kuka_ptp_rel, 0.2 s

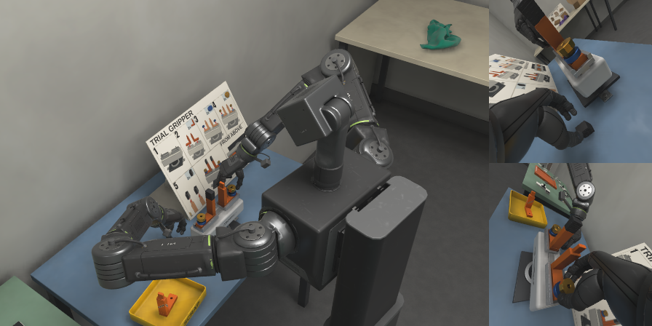R joints 116 37 -133 122 71 -23 34, 438 -58 906, 0 0 -100, 49 87 -1, 24, tips 13 21 105, 20 57 105, 6 58 105, -8 34 56, -18 33 50. L joints 81 50 -107 99 108 -37 -46, 480 139 813, 0 0 -100, -17 98 0, 27, tips 12 -20 104, 20 -59 106, 5 -59 105, -8 -34 55, -18 -33 50. Torso joints 686. Base. Camera -456 753 2035, 55 -53 -65, -70 -71 -1

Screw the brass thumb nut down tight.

R: PTP_REL {A1 -1.84, A2 1.21, A3 2.39, A4 0.27, A5 -1.09, A6 -2.40, A7 0.80}
R: GRIP(14.5)
R: SET_thumb({thumb_x 0.1, thumb_y 7.9, thumb_z -2.9})
R: SET_index({index_x 0.0, index_y -1.7, index_z -1.0})
R: SET_middle({middle_x -1.0, middle_y -2.0, middle_z -1.0})
R: SET_ring({ring_x 0.0, ring_y -0.1, ring_z -1.2})
L: PTP_REL {A1 0.04, A2 0.01, A3 0.02, A4 0.01, A5 0.02, A6 -0.05, A7 0.01}
L: GRIP(26.7)
